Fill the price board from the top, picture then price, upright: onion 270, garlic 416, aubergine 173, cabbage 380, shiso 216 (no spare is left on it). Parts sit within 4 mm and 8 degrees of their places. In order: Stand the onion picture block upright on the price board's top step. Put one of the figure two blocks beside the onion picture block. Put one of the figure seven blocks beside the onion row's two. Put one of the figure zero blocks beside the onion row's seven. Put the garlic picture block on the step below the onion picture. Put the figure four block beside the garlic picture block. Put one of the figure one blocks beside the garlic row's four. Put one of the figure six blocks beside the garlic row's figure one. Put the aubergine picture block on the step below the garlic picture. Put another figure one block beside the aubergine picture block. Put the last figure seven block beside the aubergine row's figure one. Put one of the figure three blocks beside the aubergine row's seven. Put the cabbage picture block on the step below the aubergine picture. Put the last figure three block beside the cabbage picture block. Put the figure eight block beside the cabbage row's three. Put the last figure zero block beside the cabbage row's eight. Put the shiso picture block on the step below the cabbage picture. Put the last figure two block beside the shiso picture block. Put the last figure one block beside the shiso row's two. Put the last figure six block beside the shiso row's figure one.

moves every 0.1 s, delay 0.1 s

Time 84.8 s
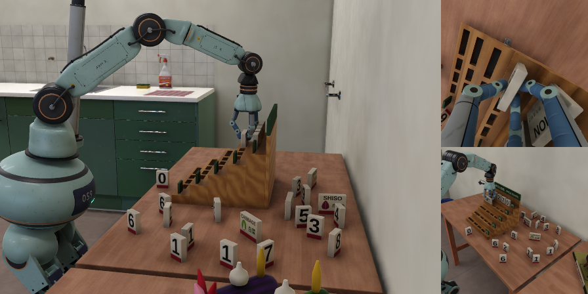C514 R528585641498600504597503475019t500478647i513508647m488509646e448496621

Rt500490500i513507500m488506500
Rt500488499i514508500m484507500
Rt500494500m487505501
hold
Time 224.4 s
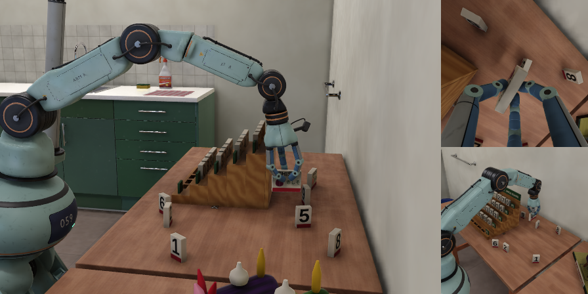C514 R545588547519598501503500400016t500478647i511507646m488507646e451500553

R455473516499484501500
R455476518500484501500
R453478520500484501500
R453481522500485500500
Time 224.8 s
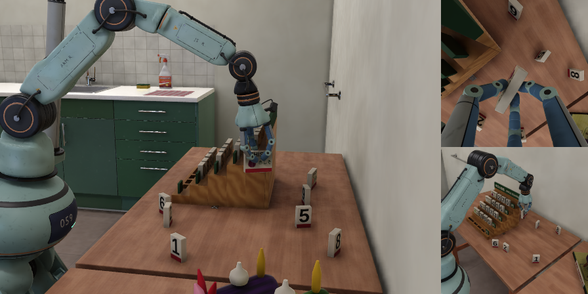C514 R526578555519598504526499404016t500478647i511507646m488507646e434482555

R453483525500485500500
R455487528500484501500
R458490532500484501500
R461494537500484500500
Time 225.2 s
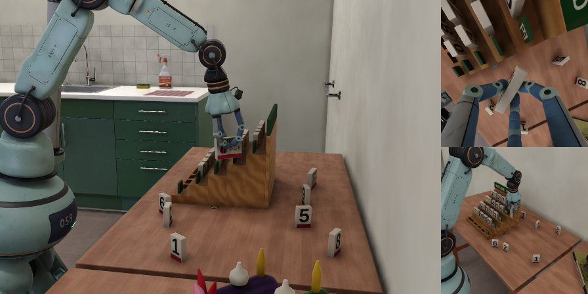C514 R506572568518598508548498412016t500478647i511507646m488507646e418470558

R466498541500484500500
R471502545500484500500
R476505548500484499500
R480508550500485499500
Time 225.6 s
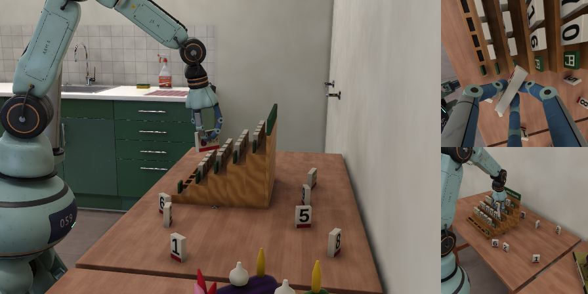C514 R493572587518598511567496426016t500478647i511507646m488507646e410467562

R483511550500485499500
R487513551501485499500
R489515551501485499500
R492516550501485499500
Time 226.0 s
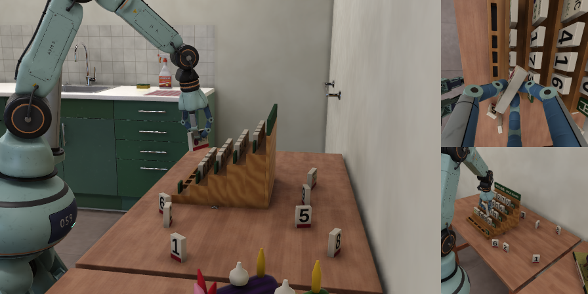C514 R487579612516598515584494445016t500478647i511507646m488507646e412468569

R494518550501485498500
R496521550501486498500
R497524548501486498500
R498527548501485498500
